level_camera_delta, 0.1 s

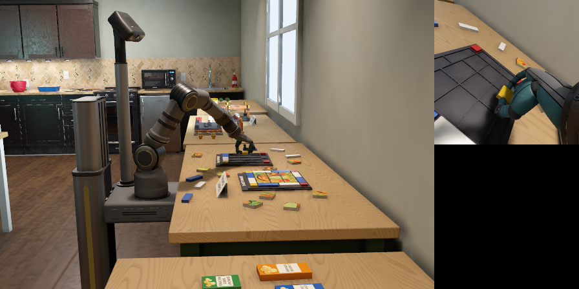R 123 429 1987, -2 97 24, 100 1 6, 12, tips 14 22 91, 14 56 92, 6 37 53. Base. Camera 476, 0 19 98, 100 1 0

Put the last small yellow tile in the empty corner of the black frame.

R469500564500502499488t501505498i500495498m500500501
